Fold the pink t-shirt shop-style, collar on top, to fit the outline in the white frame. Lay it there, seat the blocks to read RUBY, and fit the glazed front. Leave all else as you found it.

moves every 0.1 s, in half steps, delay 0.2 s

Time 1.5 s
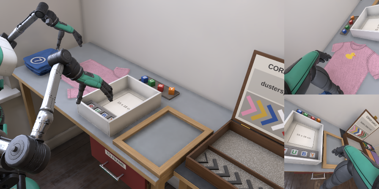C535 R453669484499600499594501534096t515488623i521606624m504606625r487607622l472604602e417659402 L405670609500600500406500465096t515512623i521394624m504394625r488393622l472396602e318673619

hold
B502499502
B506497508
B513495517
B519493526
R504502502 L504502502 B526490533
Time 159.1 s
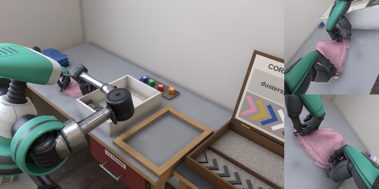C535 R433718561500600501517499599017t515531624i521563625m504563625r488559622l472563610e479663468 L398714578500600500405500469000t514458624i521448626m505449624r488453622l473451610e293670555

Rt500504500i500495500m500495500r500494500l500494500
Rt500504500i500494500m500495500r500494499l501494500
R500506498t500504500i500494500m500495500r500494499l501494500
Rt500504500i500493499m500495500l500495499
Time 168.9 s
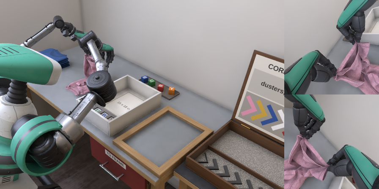C535 R453683591506599513545486588000t513541625i522551626m502549626r487547621l472549609e462651481 L428682617514599505405515471000t514458624i521448626m505449624r488453622l473451610e333679577

R508468508508500496500 L506470508502502492500
R508472508508500496500 L509472512502500492500
R511478509510500495500 L511478511502500492500
R513484511510500495500 L513484513502500492500
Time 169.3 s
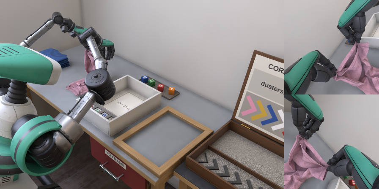C535 R455677592509598517545480587000t513541625i522551626m502549626r487547621l472549609e461649481 L429676619519598505406520472000t514458624i521448626m505449624r488453622l473451610e335678578

R517492515512500495500 L517492515503500490500e502498500
R519500517512500493500 L519500521503498488500
R523508521514500493500 L521506525503498488500
R525510523514498493500 L525510525503498488500
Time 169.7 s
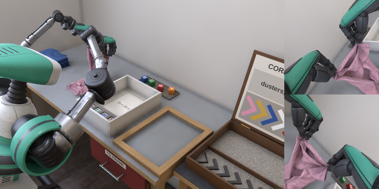C535 R458674595512596524544473586000t513541625i522551626m502549626r487547621l472549609e461650481 L432673622525597507407526472000t514458624i521448626m505449624r488453622l473451610e337677578

R527512525514498493500 L527514527505498488500
R525514525514500493500 L527514525505498488500
R523516523514500493500 L523514525503498488500
R521516521512498495500 L521516521503498490500
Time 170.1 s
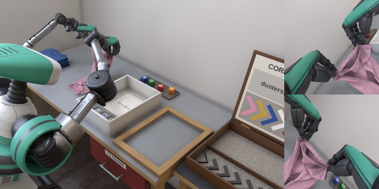C535 R463676600516593533541463583000t513541625i522551626m502549626r487547621l472549609e462652481 L438675627533594510410534472000t514458624i521448626m505449624r488453622l473451610e339680578

R521518519512498495500e510532503 L519518519504498492500
R519520517510500495500 L519520517504498492500
R519522515510500495500 L517522517502498492500
R517522515510500495500 L515522515502498494500
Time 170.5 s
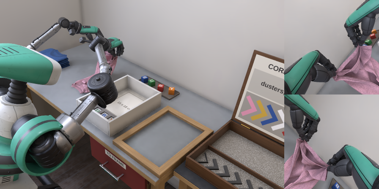C535 R467680605519590540539455581000t513541625i522551626m502549626r487547621l472549609e464658482 L442679632539591512413540472000t514458624i521448626m505449624r488453622l473451610e341682578

R515522513508498496500 L513522513502498494500
R513522511508498496500 L513520511502500494500
R511520509508500498500 L511520509502500496500
R508518508506500498500 L508516508502500496500
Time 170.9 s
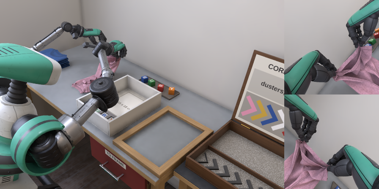C535 R471685608522587545537450578000t513541625i522551626m502549626r487547621l472549609e464661483 L445683635543589514415545471000t514458624i521448626m505449624r488453622l473451610e343685578

R506510506 L504510504
R502502502
hold
hold
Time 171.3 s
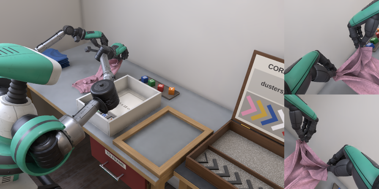C535 R473688610523585548536447577000t513541625i522551626m502549626r487547621l472549609e464663483 L447686637545588514416547472000t514458624i521448626m505449624r488453622l473451610e343686578

hold
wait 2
R496494494498500502500 L496494494500500502500
R489488489494502502500 L489488489500502504500
R487484485492504504500 L485484483498502506500
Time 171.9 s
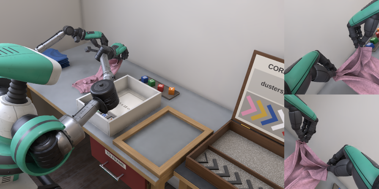C535 R472687609522585547536448577000t513541625i522551626m502549626r487547621l472549609e464662483 L447686636544589514416546472000t514458624i521448626m505449624r488453622l473451610e343686578

R485484483492504504500 L483482483498504508500
R485484483490502505500 L485484481499504510500
R483484481490502505500 L485484479499504510500
R481484481488504507500 L483486477497504510500
